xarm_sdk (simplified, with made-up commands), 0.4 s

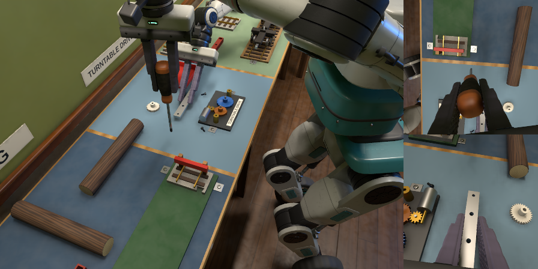R 492 -98 829, 27 65 -71, 92 -38 0, 21. L 520 119 1055, 0 0 -100, 98 -18 0, 29. Base. Camera 450 640 1455, -1 -68 -73, -100 3 -2
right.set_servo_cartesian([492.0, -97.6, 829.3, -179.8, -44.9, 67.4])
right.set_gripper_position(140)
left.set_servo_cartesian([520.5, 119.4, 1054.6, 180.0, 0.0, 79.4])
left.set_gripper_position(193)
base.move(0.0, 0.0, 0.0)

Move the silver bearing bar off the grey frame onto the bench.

right.set_servo_cartesian([492.3, -97.7, 903.5, -172.8, -41.9, 58.5])
right.set_gripper_position(0)
left.set_servo_cartesian([520.4, 119.5, 1055.0, 180.0, 0.0, 79.4])
left.set_gripper_position(0)
base.move(0.1, 0.2, 0.0)
